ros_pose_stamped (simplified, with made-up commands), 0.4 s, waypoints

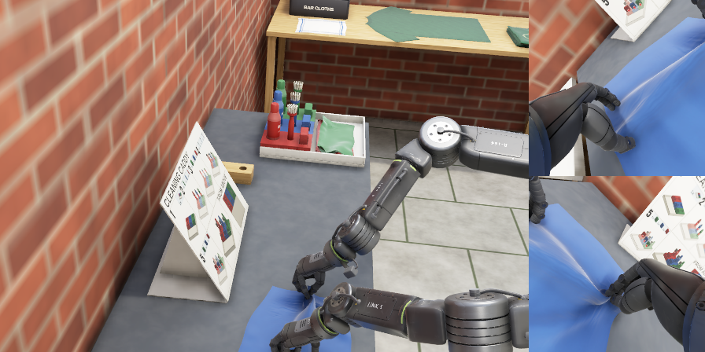R 634 -110 35, 0 0 -100, 100 -8 0, 0, tips 10 37 102, 21 39 104, 5 48 104, -9 36 47, -18 35 43. L 647 72 18, 0 -1 -100, -99 10 0, 56, tips 13 -5 104, 20 -73 105, 5 -74 105, -8 -34 55, -18 -33 50. Base. Camera 635 1024 996, 9 -86 -50, -99 -13 4
right_pose: {position: {x: 0.6337, y: -0.1101, z: 0.0348}, orientation: {x: -0.734, y: -0.679, z: -0.002, w: 0.001}}
right_gripper: {position: 0.0000}
right_thumb: {thumb_x: 0.0101, thumb_y: 0.0366, thumb_z: 0.1020}
right_index: {index_x: 0.0207, index_y: 0.0391, index_z: 0.1045}
right_middle: {middle_x: 0.0049, middle_y: 0.0481, middle_z: 0.1039}
right_ring: {ring_x: -0.0089, ring_y: 0.0361, ring_z: 0.0470}
right_little: {little_x: -0.0182, little_y: 0.0348, little_z: 0.0427}
left_pose: {position: {x: 0.6466, y: 0.0722, z: 0.0178}, orientation: {x: 0.669, y: -0.743, z: 0.003, w: 0.000}}
left_gripper: {position: 0.0560}
left_thumb: {thumb_x: 0.0127, thumb_y: -0.0049, thumb_z: 0.1040}
left_index: {index_x: 0.0197, index_y: -0.0734, index_z: 0.1052}
left_middle: {middle_x: 0.0050, middle_y: -0.0736, middle_z: 0.1051}
left_ring: {ring_x: -0.0082, ring_y: -0.0338, ring_z: 0.0552}
left_little: {little_x: -0.0181, little_y: -0.0327, little_z: 0.0504}
base: {forward: 0.0000, left: 0.0000, turn_left: 0.000}

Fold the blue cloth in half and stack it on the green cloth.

right_thumb: {thumb_x: 0.0162, thumb_y: 0.0574, thumb_z: 0.0909}
right_index: {index_x: 0.0151, index_y: 0.0267, index_z: 0.0983}
right_middle: {middle_x: 0.0040, middle_y: 0.0374, middle_z: 0.0986}
right_ring: {ring_x: -0.0091, ring_y: 0.0363, ring_z: 0.0467}
right_little: {little_x: -0.0179, little_y: 0.0348, little_z: 0.0427}
left_pose: {position: {x: 0.6463, y: 0.0718, z: 0.0115}, orientation: {x: 0.669, y: -0.743, z: 0.003, w: 0.000}}
left_gripper: {position: 0.0564}
left_thumb: {thumb_x: 0.0128, thumb_y: -0.0050, thumb_z: 0.1040}
left_index: {index_x: 0.0196, index_y: -0.0735, index_z: 0.1052}
left_middle: {middle_x: 0.0051, middle_y: -0.0742, middle_z: 0.1051}
left_ring: {ring_x: -0.0083, ring_y: -0.0341, ring_z: 0.0547}
left_little: {little_x: -0.0179, little_y: -0.0327, little_z: 0.0505}
base: {forward: 0.0000, left: 0.0002, turn_left: 0.000}
